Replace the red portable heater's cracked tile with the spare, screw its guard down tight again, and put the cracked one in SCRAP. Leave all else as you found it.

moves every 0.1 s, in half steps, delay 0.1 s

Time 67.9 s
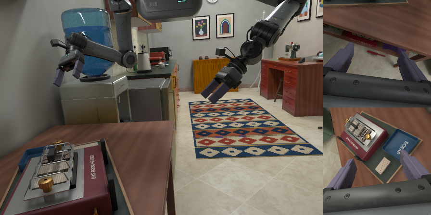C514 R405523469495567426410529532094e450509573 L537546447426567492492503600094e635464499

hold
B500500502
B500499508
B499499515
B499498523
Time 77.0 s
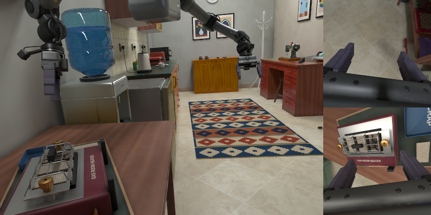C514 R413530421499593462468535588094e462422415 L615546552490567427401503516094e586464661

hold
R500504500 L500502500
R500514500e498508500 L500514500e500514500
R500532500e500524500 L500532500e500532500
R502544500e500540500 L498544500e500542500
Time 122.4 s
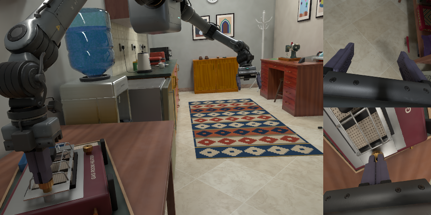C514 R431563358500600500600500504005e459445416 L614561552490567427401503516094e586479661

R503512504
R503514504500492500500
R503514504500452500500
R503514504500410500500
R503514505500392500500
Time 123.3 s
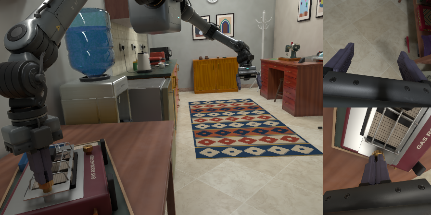C514 R432563358500600500552500585005e459445416 L615560552490567427401503516094e586479661

R499516506500386500500
R499516506500386500500
R501516506500388500500
R501516506500388500500
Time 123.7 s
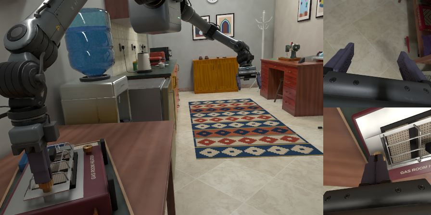C514 R432563357500600500461500592006e459445416 L615561552490567427401503516094e586479661

R499516506500388500500
R499516506500386500500
R497516507500386500500
R499516506500388500500
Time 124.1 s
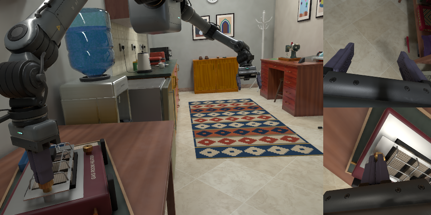C514 R432563358500600500409500541005e460445416 L615560552490567427401503516094e586479661

R499516506500388500500
R497516507500388500500
R499516506500388500500
R497516507500388500500
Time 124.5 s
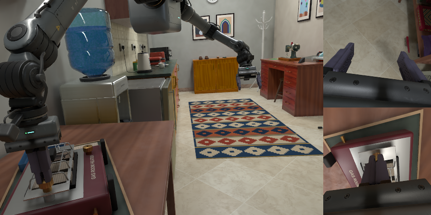C514 R432563358500600500409500459005e460445416 L615560552490567427401503516094e586479661

R497516507500386500500
R497516505500386500500
R499516506500388500500
R500516508500388500500
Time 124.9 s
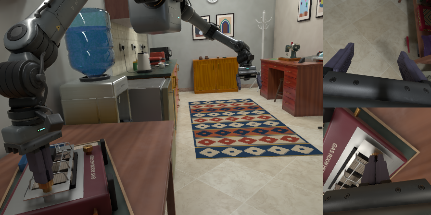C514 R432563357500600500470500405005e460445416 L615560552490567427401503516094e586479661

R498516509500388500500
R497516507500386500500
R495516507500386500500
R495516507500386500500
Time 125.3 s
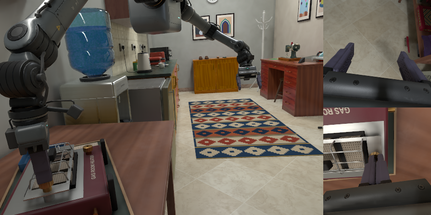C514 R432563357500600500561500420005e460445416 L615560552490567427401503516094e586479661

R495516507500394500500
R495516505500434500500
hold
hold
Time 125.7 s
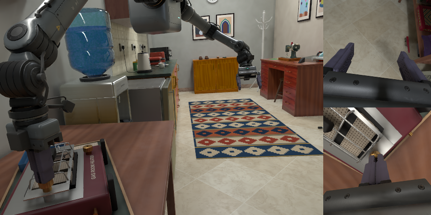C514 R432563358501600500595499468005e460445416 L615560552490567427401503516094e586479661

hold
R495506505
R497498507500508502500
R497496505500546502500
R500496500500588500500
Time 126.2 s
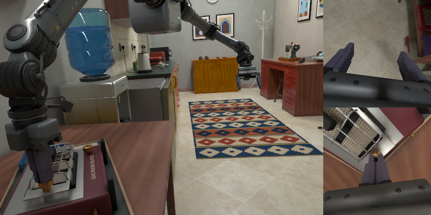C514 R432563358500600500594500467006e460445416 L614560552490567427401503516094e586479661

R500498498500606500500
R500500500500610500500
R500502500500612500500
R500500500500612500500
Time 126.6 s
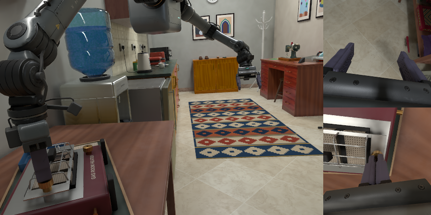C514 R432563358500600500538500408006e460444416 L615560552490567427401503516094e586479661

R500500500500612500500
R500500500500612500500
R500500500500610500500
R502500500500610500500
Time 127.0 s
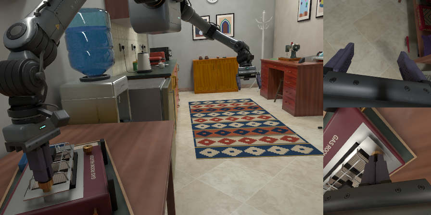C514 R432563358500600500465500406006e460444416 L615560552490567427401503516094e586479661

R500500500500612502500
R500500500500612500500
R500500500500612500500
R500502500500612500500
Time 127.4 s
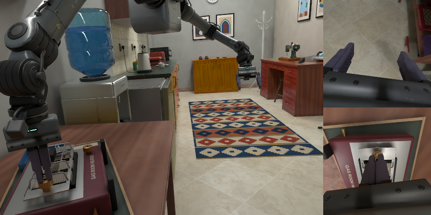C514 R432562358500600500407500464006e460444416 L615560552490567427401503516094e586479661

R500502500500610500500
R500500500500610500500
R498500500500612502500
R500500500500612502500
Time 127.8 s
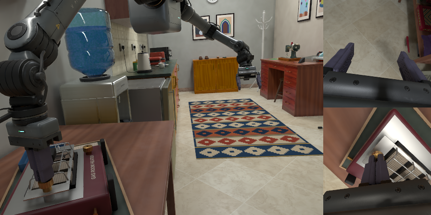C514 R432562358500600500417500555006e459444416 L615560552490567427401503516094e586479661

R502500500500610500500
R500500500500610500500
R500502500500612500500
R500502500500612500500
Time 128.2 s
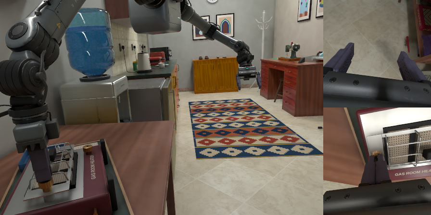C514 R432562358500600500476500597006e459443416 L615560552490567427401503516094e586479661

R500500500500612500500
R498500500500610500500
R500500500500610500500
R500500500500612500500e491498504 Le500500500
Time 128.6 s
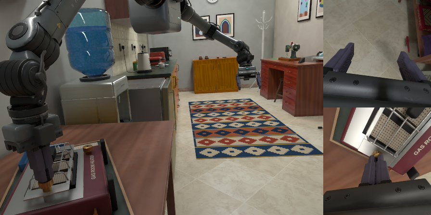C514 R432563358500600500557500582006e459443416 L615560552490567427401503516094e586479661

R500500500500612500500
R500502502500612500500
R498508502500566500500
R498512500500516500500
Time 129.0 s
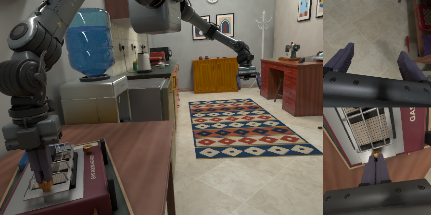C514 R432563358500600500600500508006e457444417 L615560552490567427401503516094e586479661

R500512502500462500500
R503512504500422500500
R503512504500400500500
R503512504500390500500
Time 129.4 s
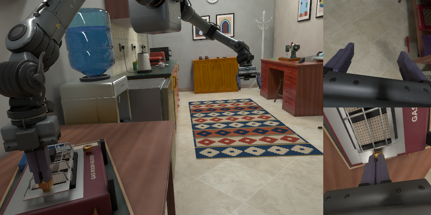C514 R431563358500600500595500533006e458444416 L614560552490567427401503516094e586479661

R503512505500386500500
R501512506500386500500
R501512506500386500500
R501512506500386500500
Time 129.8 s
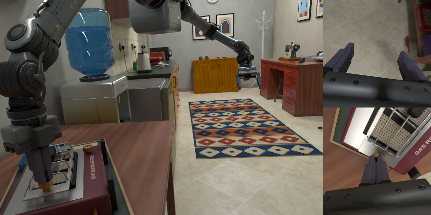C514 R431563358500600500530500595005e458445416 L615560552490567427401503516094e586479661

R501512506500386500500
R503512505500386500500
R503512505500384500500
R503512505500384500500
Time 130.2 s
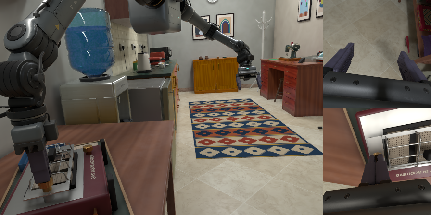C514 R431563358500600500458500591005e459445416 L614561552490567427401503516094e586479661

R501512506500386500500
R501512506500386500500
R500512508500386500500
R500512508500386500500
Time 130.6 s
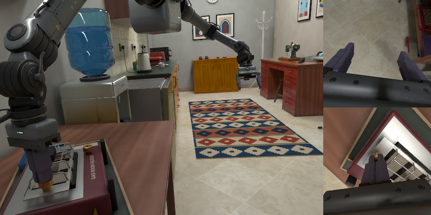C514 R432563358500600500402500518005e459445416 L615560552490567427401503516094e586479661

R499512506500386500500
R497512507500384500500
R497514507500386500500
R497514507500386502500
